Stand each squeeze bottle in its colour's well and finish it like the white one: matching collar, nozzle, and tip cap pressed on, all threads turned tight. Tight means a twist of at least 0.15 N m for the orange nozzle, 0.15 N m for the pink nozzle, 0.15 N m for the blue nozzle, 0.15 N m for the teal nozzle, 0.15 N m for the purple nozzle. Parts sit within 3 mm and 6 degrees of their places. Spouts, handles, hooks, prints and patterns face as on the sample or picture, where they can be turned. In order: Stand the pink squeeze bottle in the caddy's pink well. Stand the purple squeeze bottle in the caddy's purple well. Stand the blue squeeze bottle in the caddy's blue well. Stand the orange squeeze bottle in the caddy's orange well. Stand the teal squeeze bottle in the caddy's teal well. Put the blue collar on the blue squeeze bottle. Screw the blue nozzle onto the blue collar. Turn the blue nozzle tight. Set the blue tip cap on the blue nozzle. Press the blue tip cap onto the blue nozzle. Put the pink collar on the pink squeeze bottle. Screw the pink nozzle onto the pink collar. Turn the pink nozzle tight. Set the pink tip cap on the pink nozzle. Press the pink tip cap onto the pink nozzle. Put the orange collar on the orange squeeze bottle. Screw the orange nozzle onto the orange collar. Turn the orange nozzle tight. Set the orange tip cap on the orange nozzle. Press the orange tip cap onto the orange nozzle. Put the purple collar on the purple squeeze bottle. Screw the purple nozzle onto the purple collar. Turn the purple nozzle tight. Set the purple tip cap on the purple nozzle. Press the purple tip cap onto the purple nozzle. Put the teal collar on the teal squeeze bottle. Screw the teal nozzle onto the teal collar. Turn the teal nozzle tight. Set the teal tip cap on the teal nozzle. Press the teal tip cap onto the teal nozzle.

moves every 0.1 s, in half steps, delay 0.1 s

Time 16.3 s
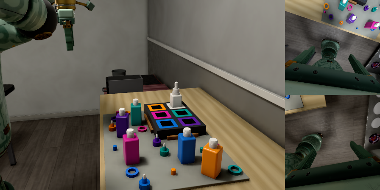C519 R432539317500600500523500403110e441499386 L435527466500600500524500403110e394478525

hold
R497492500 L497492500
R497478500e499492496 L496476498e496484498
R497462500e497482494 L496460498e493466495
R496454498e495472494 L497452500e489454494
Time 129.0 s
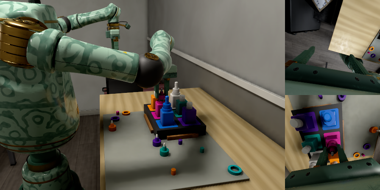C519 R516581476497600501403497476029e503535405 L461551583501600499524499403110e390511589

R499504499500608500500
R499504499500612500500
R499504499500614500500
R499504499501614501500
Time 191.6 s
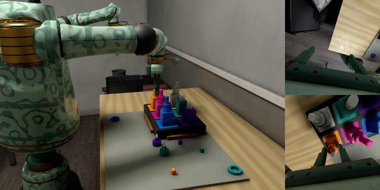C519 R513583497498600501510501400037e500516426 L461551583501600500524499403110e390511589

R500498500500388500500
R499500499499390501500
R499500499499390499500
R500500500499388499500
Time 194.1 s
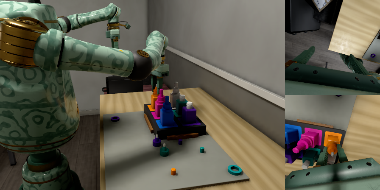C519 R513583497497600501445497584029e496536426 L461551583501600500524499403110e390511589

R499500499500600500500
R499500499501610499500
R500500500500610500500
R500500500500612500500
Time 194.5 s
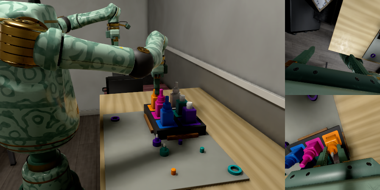C519 R513583497498600502507498600029e497533425 L461551583501600499524499403110e390511589

R500500500500612500500
R500500500500610500500
R501500499501612499500
R501500499501612499500
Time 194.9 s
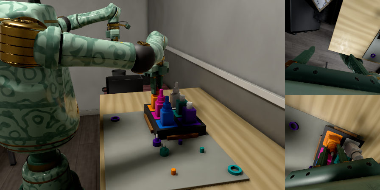C519 R513583497498600501578501562029e499529425 L461551583501600500524499403110e390511589

R501500499500612500500
R500500500500612500500
R500500500499610499500
R500500500500610497500
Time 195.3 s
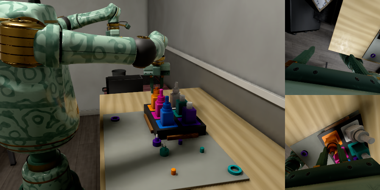C519 R513583497498600501599502484029e499525425 L461551583501600499524499403110e390511589

R501500499501612499500
R501500499501612499500
R500500500500612500500
R500500500499610499500
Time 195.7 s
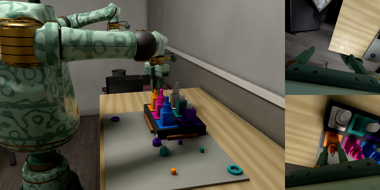C519 R513584497498600501554502416029e500520425 L461551583501600500524499403110e390511589

R499500499501610499500
R499500499501610499500
R500498500500612500500
R499498501500612500500
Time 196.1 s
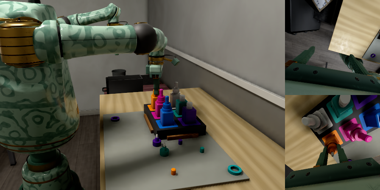C519 R513584497498600501475500403029e500515426 L461551583501600500524499403110e390511589

R499498501501590499500
R499498501501546499500
hold
R501498501501504501500
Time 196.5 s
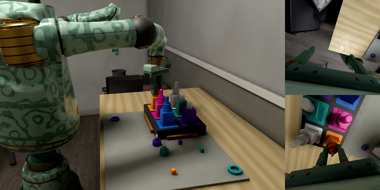C519 R513584497499600500426499433030e499512427 L461551583501600500524499403110e390511589

hold
hold
R500498500500502500512
hold
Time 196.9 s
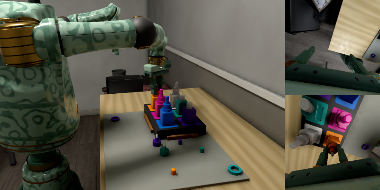C519 R513584497498600500425499434029e499512427 L461551583501600500524499403110e390511589

hold
hold
R497484500500494500500
R497458500500482500500
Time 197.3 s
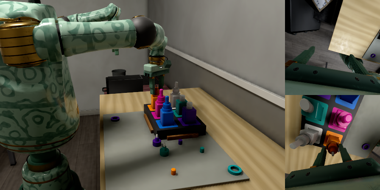C519 R513584497498600500424499435041e499512427 L461551583501600499524499403110e390511589

R500440482500474500500
R503438452500474500500
R505450421500474500489
R507474400500472500500
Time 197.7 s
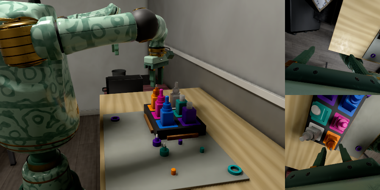C519 R513573493498600501436499424041e501505421 L461551583501600499524499403110e390511589

R506490390499472501500
R505498388499474501500
R505500388499474501500
R506502387499472501500
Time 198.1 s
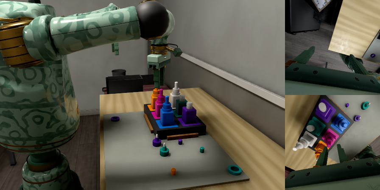C519 R515569470498600501452500412030e506503398 L461551583501600499524499403110e390511589

R506504387499472501500
R505508388499472501500
R505522394497474500500
R504540400497474500500
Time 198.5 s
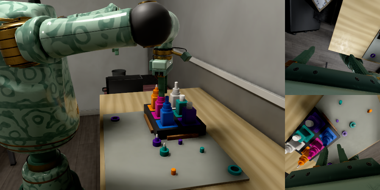C519 R516570447498600501472501404030e504505375 L461551583501600499524499403110e390511589

R505554404499472501500
R505558404499472501500
R504556405497474500500
R504556405497474500500
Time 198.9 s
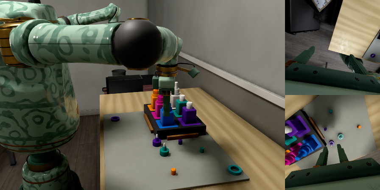C519 R517579429498600501489501401030e497513357 L461551583501600499524499403110e390511589

R505556407500474500500
R504556408500472500500
R504552414500472500500
R503546425500474500500
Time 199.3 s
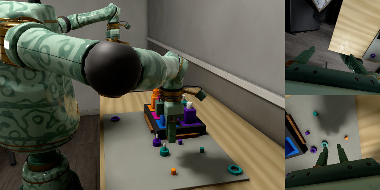C519 R519592406498600501512501401030e487520342 L461551583501600499524499403110e390511589

R503538444499476499500
R502532466499480499500
R499522484500486500500
hold
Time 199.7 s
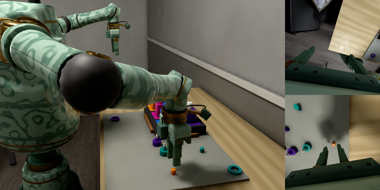C519 R519601393499600501529501404030e480523336 L461551582501600499524499403110e390511589

hold
R500498500
hold
R500508500
R499524501
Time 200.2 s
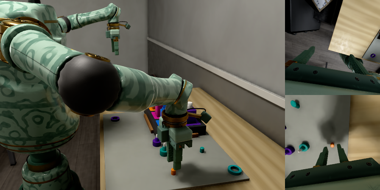C519 R519603393499600501532502405030e480524336 L461551583501600500524499403110e390511589

R499532501
R500526500
R500516500
R499508499
